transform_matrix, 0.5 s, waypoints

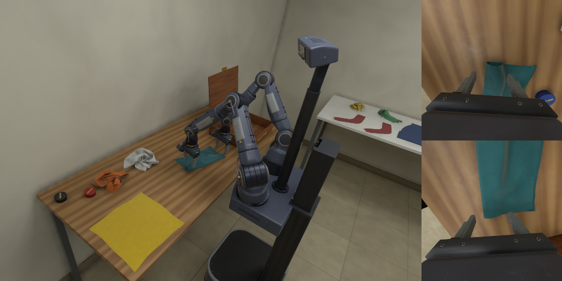R 422 -151 67, 0 0 -100, 97 -26 0, 74. L 490 91 66, 0 0 -100, 97 -25 0, 70. Base. Camera -204 1045 1006, 43 -72 -55, -82 -57 11
right matrix: 0.258 0.966 -0.003 0.422 0.966 -0.258 0.004 -0.151 0.003 -0.004 -1.000 0.067; gripper: 0.074
left matrix: 0.252 0.968 -0.001 0.490 0.968 -0.252 -0.002 0.091 -0.002 0.000 -1.000 0.066; gripper: 0.070
base: 0.000 0.000 0.000

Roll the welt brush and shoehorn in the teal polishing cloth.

right matrix: 0.258 0.966 0.004 0.421 0.966 -0.258 -0.004 -0.153 -0.003 0.005 -1.000 0.016; gripper: 0.070
left matrix: 0.260 0.966 -0.002 0.490 0.966 -0.260 -0.001 0.090 -0.002 -0.002 -1.000 0.016
